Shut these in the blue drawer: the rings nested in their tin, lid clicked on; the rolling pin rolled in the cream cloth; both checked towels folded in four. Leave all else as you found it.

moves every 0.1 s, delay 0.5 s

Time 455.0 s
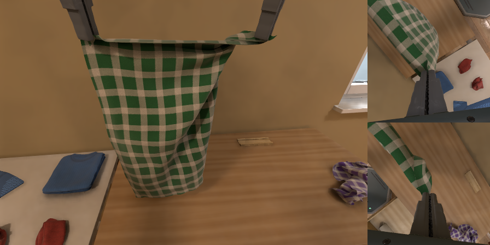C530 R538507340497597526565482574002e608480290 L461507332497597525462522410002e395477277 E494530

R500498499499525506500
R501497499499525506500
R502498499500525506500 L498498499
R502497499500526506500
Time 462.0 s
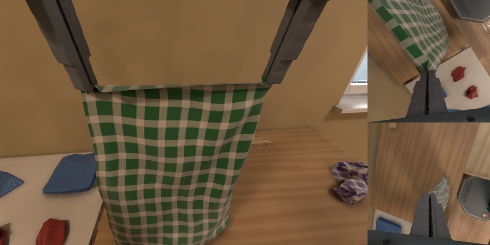C530 R539525327496597526520526405002e617480278 L463525318498597525463523410002e387480274 E494530

R498513531501499498500 L494513531
R498514532 L494514531
R497515531 L494515530e503510516
R498516530 L494515530
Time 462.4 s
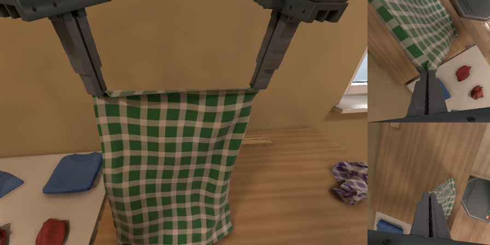C530 R538530337496597525520526405002e616482284 L461530328498597525463523410002e387484279 E494530

R498517529e490506518 L494517529
R499518529e490507518 L495518529
R498519528e490507518 L495519528
R498520528e491509519 L495520527
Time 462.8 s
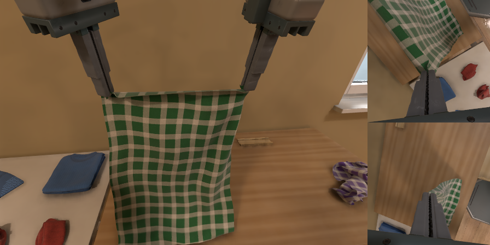C530 R537534345496597525521526406002e614484289 L460534337498597525463522410002e387486283 E494530

R498521527501499499500e491510519 L494521526
R498521526e491511519 L494521526
R499522526e491511519 L495522526
R499522525 L495522526
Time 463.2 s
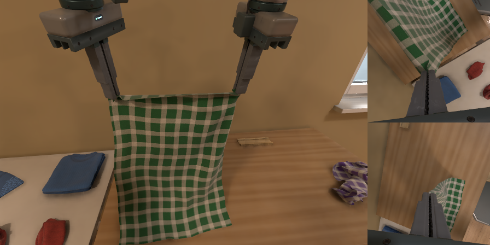C530 R536540356496597525521526406002e610486296 L459540348498597525463522410002e388491289 E494530

R499523526 L495523525
R499523525 L495523525
R498523525 L495523525
R499523525500499498500 L495523525
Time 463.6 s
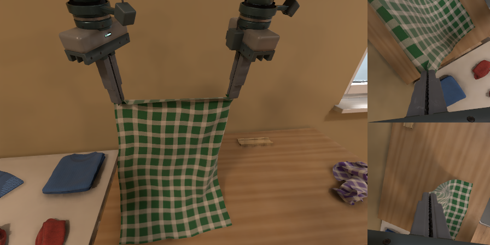C530 R534547365496597526522526406002e608489301 L458547357498597525463523410002e389495294 E494530

R498523525 L495523525
R499523525 L495523525
R499523525501499499500 L495523525e506514514
R499523525 L495523525e506514514
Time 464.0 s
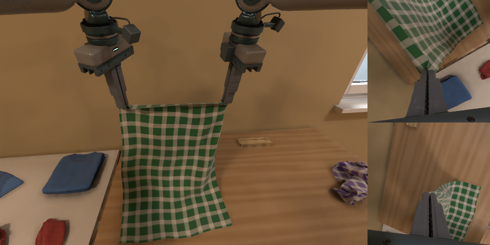C530 R534554373496597526522526406002e606493307 L457554365498597525463523410002e390499299 E494530

R499524525 L495523524e507514514
R499524525 L495523524
R498524525 L494524524
R498523525 L494524525
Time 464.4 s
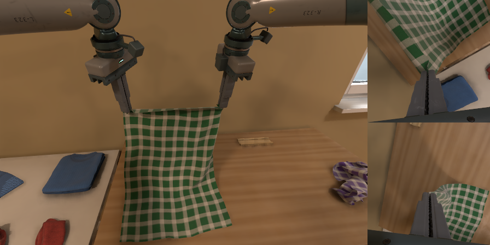C530 R533562382497597525523525406002e603497312 L456562373498597525463522410002e391504304 E494530

R499523524 L495523524
R499522523 L495522523
R500521521 L496521521
R500519519 L496519519
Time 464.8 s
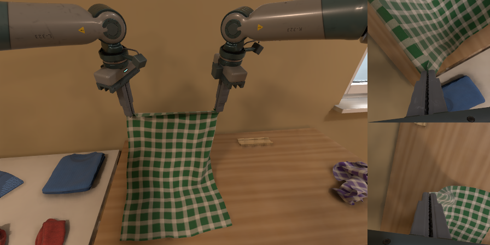C530 R532570390496597525523526406002e600502317 L455570381498597525463522410002e393508308 E494530

R500517517 L496517517
R500515515501499499500 L495515515
R500513514 L496513513
R500511511 L496511511
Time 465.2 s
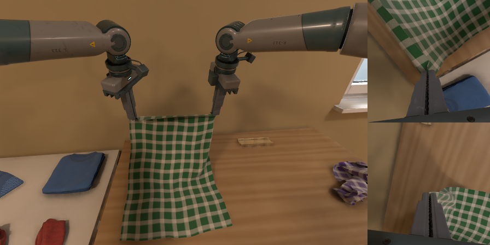C530 R531576397496597526523526406002e597505321 L455576388498597525463522410002e395512311 E494530

R501509509 L497509509
R501507507 L497507507
R501505505 L497505504
R501503503 L497503503
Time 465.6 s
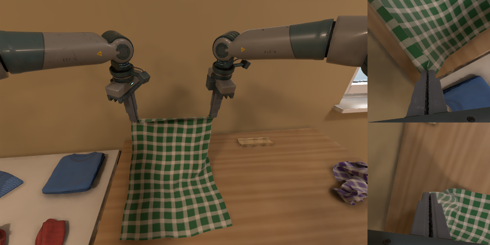C530 R530582402496597526523526406002e594509325 L454582394498597525463523410002e397516314 E494530

hold
hold
hold
hold
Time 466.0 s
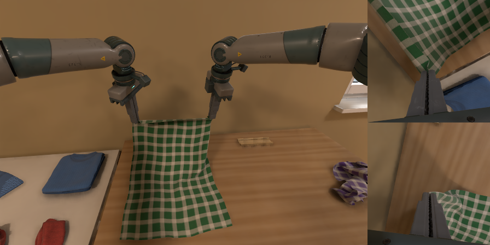C530 R530585406496596526524526406002e592512327 L454585397498597525463523410002e398519316 E494530

E500508
E500529
E500553
E500564
E500553
hold
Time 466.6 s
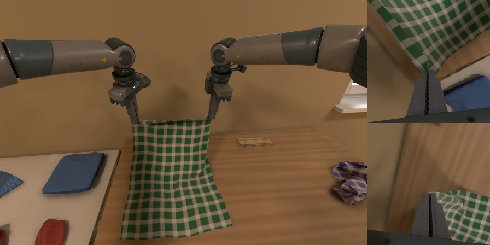C530 R530586406496596526524526406002e592513327 L454586398498597525463523410002e399520316 E494530

hold
hold
hold
hold
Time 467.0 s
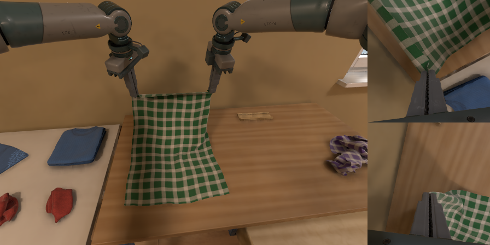C542 R530581408496596526524526406002e592508329 L454581399498597525463523410002e399515318 E494542

hold
hold
R502500498 L498499498
R502500497 L498500496
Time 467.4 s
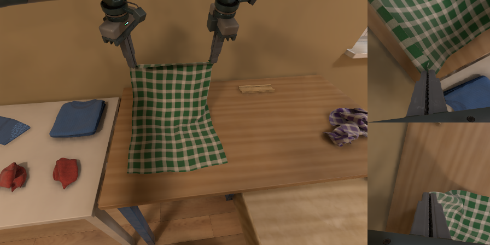C546 R530580408496596526524526406002e592507329 L453580400498597525463523410002e399514318 E494546

R502501494 L497500493
R501501491e498497499 L497501490
R500502487 L496502486
R500502483 L495503483
R499504479 L495504479e489497493
R499506476 L495505476
R500507473 L495507473
R500508472 L496508472
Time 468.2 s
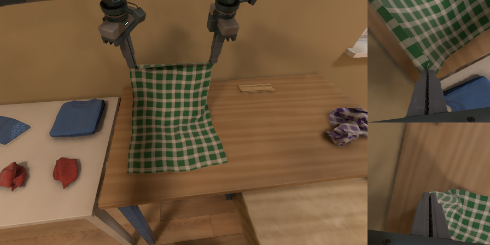C546 R529580407496596526524526407002e593506329 L453580398497597526463523410002e397514318 E494546

R501510471 L496510471
R501511471 L497511471
R502512471 L498512471
R503513471 L499513471
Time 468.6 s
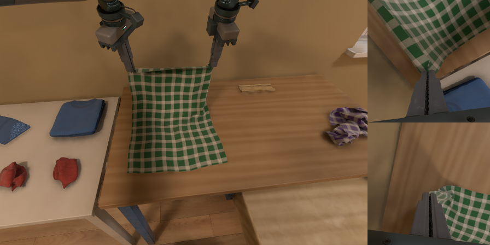C546 R529582401496596526524527407002e595504327 L453581393497597526463523410002e394513315 E494546

R503514472 L499514472
R503516473 L499515473e491502495
R503517473 L499517474e492502496
R504518474 L500518474
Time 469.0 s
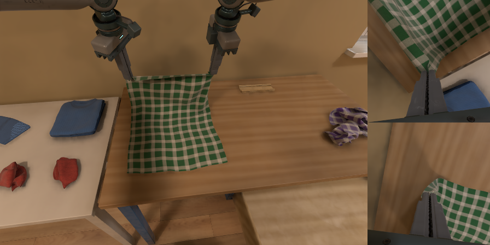C546 R528585392496596527524527407002e599503324 L452585383497597526463523410002e387512311 E494546

R504518475 L500519474
R504519475 L500519475
R504520475 L501519475
R505520476 L501520476
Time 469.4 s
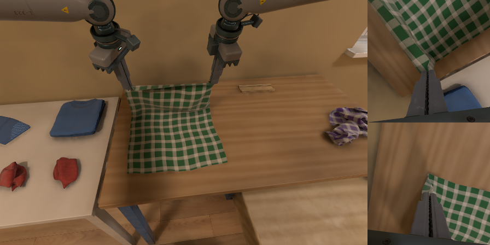C546 R528590383496596527524527407002e602503323 L452590375497597526463523410002e384513309 E494546

R505521476e501503501 L501520476
R505521477 L501521476
R505521477 L501521477
R504521477e504514506 L500521477
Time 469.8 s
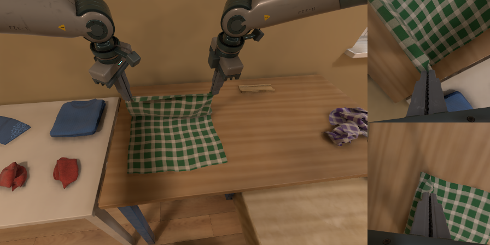C546 R529596375496596527524527407002e604503322 L453596367497597526463523410002e381514308 E494546

R504521477e507521508 L501521477
R504521477e507523508 L501521477
R505522478e508525508 L501522477e500507503
R505522478e508526508 L501522478
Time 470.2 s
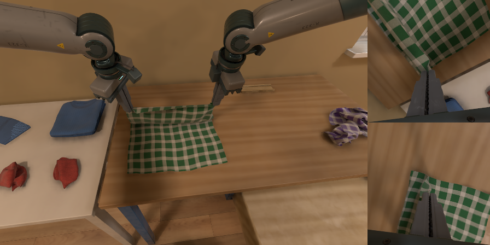C546 R530603368496596527524527407002e606504322 L454603360498597526463523410002e380517309 E494546

R505522478e506528509 L501522477
R504522478e507529509 L501521478
R504521479e510539510 L500521479
R503520481e516559511 L500520480
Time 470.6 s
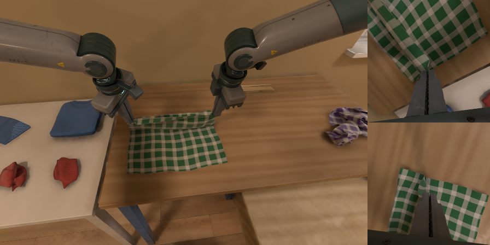C546 R530610361496596526524527407002e608510324 L454609353497597526463523410002e379519309 E494546

R503518483e518572510 L500517482
R504516485e518577507 L500515485
R504513488500500499500e513564504 L500513486
R504510490e507550502 L500511489
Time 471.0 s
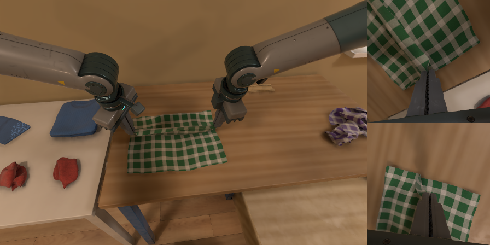C546 R531617355496596526524526407002e612520326 L455616346497597526463523410002e379522311 E494546

R503507492e504533501 L499508491
R503505494e503523500 L499505493
Re501514500 L499503495
hold
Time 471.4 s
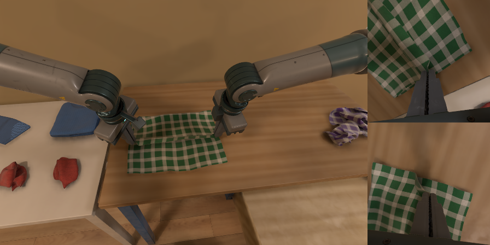C546 R531622350496597526524526406002e616536329 L455621342497597526463523410002e380524312 E494546

hold
hold
R502500498500499498500 L498500498500500501500
R502501497 L498501497
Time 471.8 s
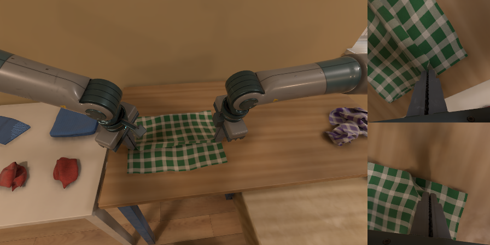C546 R532625347496597526524526406002e619550329 L456624339498597526463523410002e380526312 E494546

R502502495499498498500 L498502495499501501500
R502503493499497498500 L498503493
R502504492498496498500 L499504491498502501500
R503504491498496498500 L499505490498503501500
R503504491498496498500 L499505490497503501500
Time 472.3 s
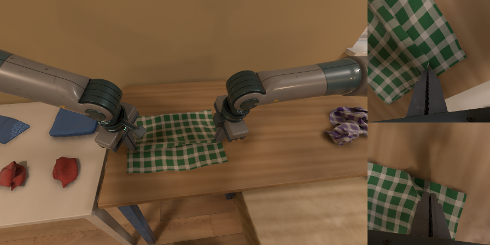C546 R532624347496597526524526406002e619550329 L456624339498597526463523410002e380526312 E494546

R503505490498496498500 L499505489497503501500
R503505490498496497500 L499505489
R503505490498496497500 L499505490498502502500
R502505491498495497500 L498505490498503502500
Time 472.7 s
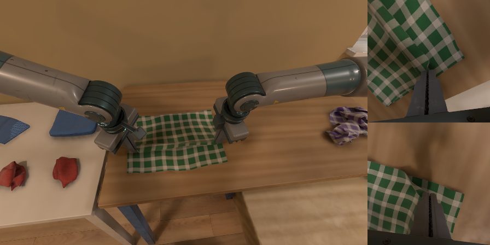C546 R532625345496597524527524407002e619551329 L456625337498597525461522411002e380526313 E494546

R502505491498495498500 L498506490497503502500
R502506491498495498500 L498506490497503501500
R503506491498496498500 L499506491498503501500
R503506491498496498500 L499506491498502501500
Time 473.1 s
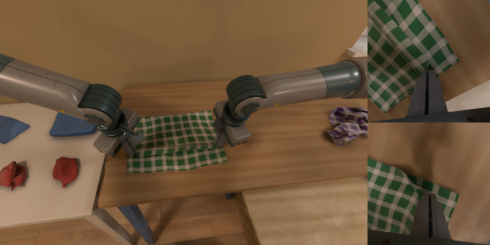C546 R533627342496597522531522408002e619552329 L456627334498598522458519411002e380528313 E494546

R503505492499496498500 L499506492498502501500
R503504494499497498500 L498504493498502501500
R502503496 L498503494
R502502497499498498500
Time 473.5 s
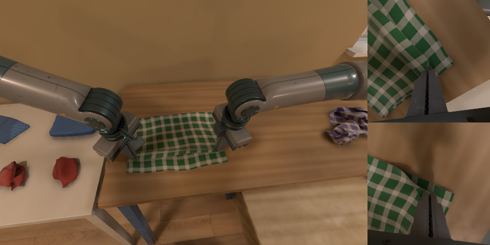C546 R533629340497598520536520409002e619552329 L456629332498598520455517412002e380528313 E494546

hold
hold
hold
R503499498500500499510 L497500497500500501510
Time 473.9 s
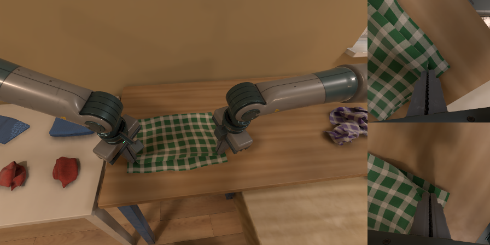C546 R533631338497598518540518410002e619554329 L456631329499598518452515413002e380530314 E494546

R503499497 L496500496500500501512e502498501
R503499495 L497499495
R502499495500500499506 L498499494500500501507
R502500495 L498499494
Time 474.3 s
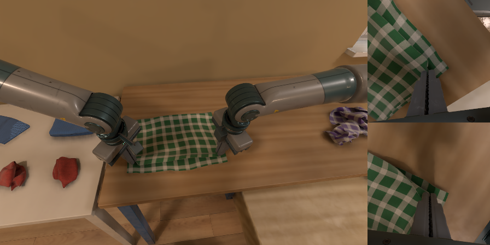C546 R533631337497598517541517410002e619554329 L456631329499598518452515414002e380530314 E494546

R501499495500500500506 L497499494500500500507
R501499495 L497499495
R502499495 L497499494
R501499496
